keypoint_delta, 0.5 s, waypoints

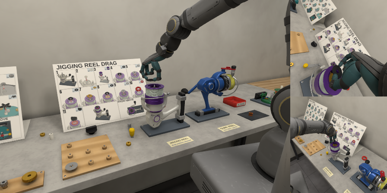R 19 172 681, 0 100 0, -76 0 65, 17, tips 14 18 91, 14 58 92, 5 37 57. Base. Camera 390, 0 33 95, 100 1 0

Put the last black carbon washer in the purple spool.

R513514509496499502503499497t500501499i500497499m500500500
